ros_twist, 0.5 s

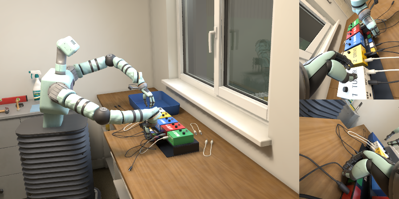R 565 -257 33, 0 0 -100, -19 98 0, 5, tips 14 30 104, 21 46 106, 4 49 105. L 607 -10 155, 0 -1 -100, -69 73 -1, 20, tips 13 -23 105, 20 -56 105, 5 -56 105. Base. Camera 389 -2038 804, 11 95 -29, 99 -13 -5

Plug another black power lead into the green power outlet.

right_twist: {linear: {x: 0.028, y: -0.002, z: -0.003}, angular: {x: 0.00, y: 0.00, z: 0.00}}
right_gripper: {position: 0.000}
right_thumb: {thumb_x: 0.002, thumb_y: 0.003, thumb_z: -0.001}
right_index: {index_x: 0.000, index_y: 0.000, index_z: 0.000}
right_middle: {middle_x: 0.000, middle_y: 0.000, middle_z: 0.000}
left_twist: {linear: {x: -0.001, y: 0.000, z: 0.000}, angular: {x: 0.00, y: 0.00, z: 0.00}}
left_gripper: {position: 0.019}
left_thumb: {thumb_x: 0.000, thumb_y: 0.000, thumb_z: 0.000}
left_index: {index_x: 0.000, index_y: 0.000, index_z: 0.000}
left_middle: {middle_x: 0.000, middle_y: 0.000, middle_z: 0.000}
cmd_vel: {linear: {x: 0.000, y: 0.000}, angular: {z: 0.000}}
